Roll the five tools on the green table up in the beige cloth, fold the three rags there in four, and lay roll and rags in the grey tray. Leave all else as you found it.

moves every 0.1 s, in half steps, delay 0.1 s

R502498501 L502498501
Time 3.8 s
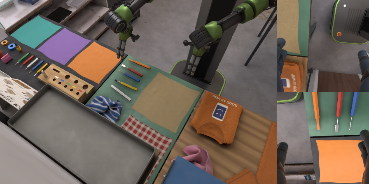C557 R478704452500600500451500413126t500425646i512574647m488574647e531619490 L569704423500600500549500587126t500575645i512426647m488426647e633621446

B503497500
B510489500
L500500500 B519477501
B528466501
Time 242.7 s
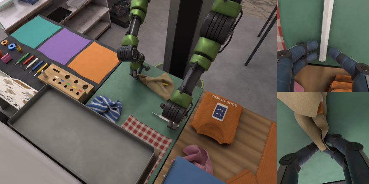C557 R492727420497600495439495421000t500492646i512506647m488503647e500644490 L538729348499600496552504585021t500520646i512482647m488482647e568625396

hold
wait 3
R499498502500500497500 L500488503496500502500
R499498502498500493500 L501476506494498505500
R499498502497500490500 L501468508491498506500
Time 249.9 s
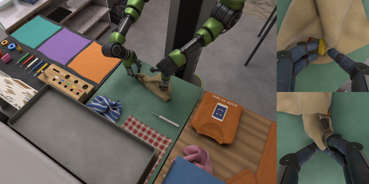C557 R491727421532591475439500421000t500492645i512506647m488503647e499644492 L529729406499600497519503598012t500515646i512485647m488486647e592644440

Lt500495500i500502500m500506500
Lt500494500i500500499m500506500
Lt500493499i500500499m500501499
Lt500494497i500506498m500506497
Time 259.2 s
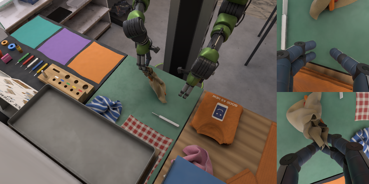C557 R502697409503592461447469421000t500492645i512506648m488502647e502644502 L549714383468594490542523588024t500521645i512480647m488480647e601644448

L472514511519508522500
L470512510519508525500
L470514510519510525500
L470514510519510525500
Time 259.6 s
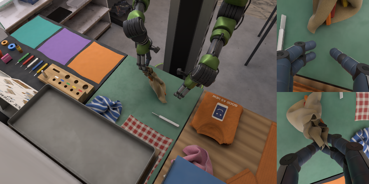C557 R503697409503592461448468421000t500492645i512506648m488502647e502644502 L544716385455589502544519588024t500521645i512480647m488480647e598645444

L470514510519510522500
L471514508519508522500
L471512508519508522500
L470514510520508523500
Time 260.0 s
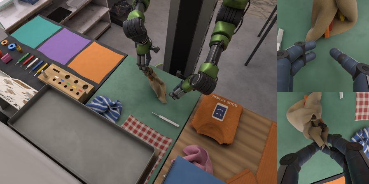C557 R503697409503592461448469421000t500492645i512506648m488502647e502644502 L538719387444582515546515587024t500521645i512480647m488480647e595644438

L472512511519508522500
L481508508514506515500
hold
hold
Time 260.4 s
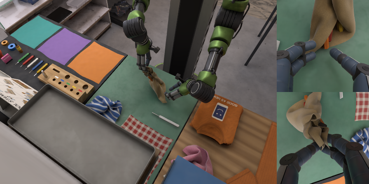C557 R502697409503592461448469421000t500492645i512506648m488502647e502644502 L534720388437574525548512587024t500521645i512480647m488480647e593644432

hold
R496490505496500502500
R492480507491500506500
R488474509491500506500
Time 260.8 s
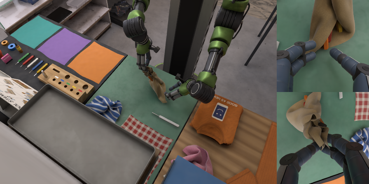C557 R502696409502591460448466422000t500492645i512506648m488502647e503644503 L534720388437574525548512587024t500521645i512480647m488480647e593644432

R490474510491500506500
R490474510492500504500
R490474510
R488474509495500504500
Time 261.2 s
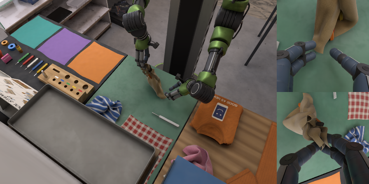C557 R500691410500589455449461423000t500492645i512506648m488502647e503644507 L534720388437574525548512587024t500521645i512480647m488480647e593644432

R488476509495500504500
R492484507
hold
hold
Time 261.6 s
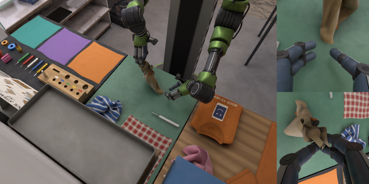C557 R498688411498588453449459424000t500492645i512506648m488502647e503644508 L534720388437574525548512587024t500521645i512480647m488480647e593644432

hold
hold
hold
hold
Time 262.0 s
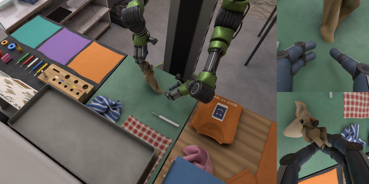C557 R498688411498588453449459424000t500492645i512506648m488502647e504644508 L534720388437574525548512587024t500521645i512480647m488480647e593644432

hold
hold
hold
hold
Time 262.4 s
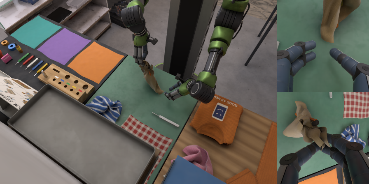C557 R498688411498588453449459424000t500492645i512506648m488502647e504644508 L534720388437574524548512587024t500521645i512480647m488480647e593644432

hold
R497490500496500502500
R494482498492500504500
R491476496491500506500
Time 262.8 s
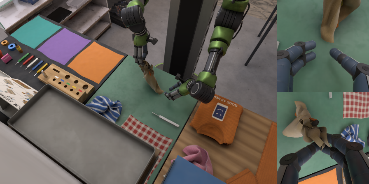C557 R498687411497587452450457425000t500492645i512506648m488502647e504644509 L534720388437574525548512587024t500521645i512480647m488480647e593644432

R491476496492500504500
R491478496492500504500
R491476496492500504500
R491476496
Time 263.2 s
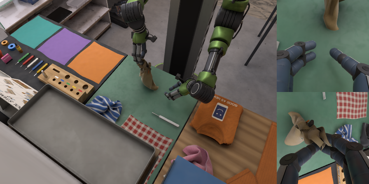C557 R496683410495585447451452427000t500492645i512506648m488502647e504644510 L534720388437574525548512587024t500521645i512480647m488480647e593644432

R492476497495500504500
R494484498
hold
hold
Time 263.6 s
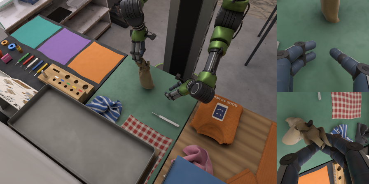C557 R495680409494584446452450428000t500492645i512506648m488502647e504644510 L534720388437574525548512587024t500521645i512480647m488480647e593644432

hold
hold
hold
hold
